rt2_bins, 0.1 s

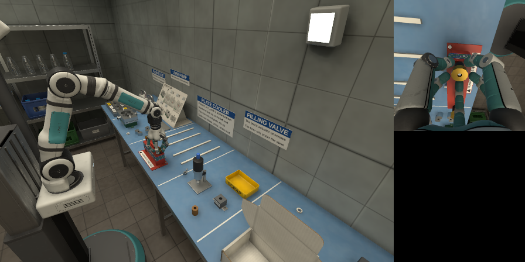R 524 95 118, 0 0 -100, -76 65 0, 39, tips 0 -28 147, 27 -9 146, 16 22 147, -16 22 147, -26 -8 146. Base. Camera 323 -829 786, 38 77 -51, 90 -44 0

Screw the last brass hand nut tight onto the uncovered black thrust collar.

0 128 128 128 127 128 168 205 128 130 128 126 129 128 126 126 128 130 126 128 130 129 128 128 128 128
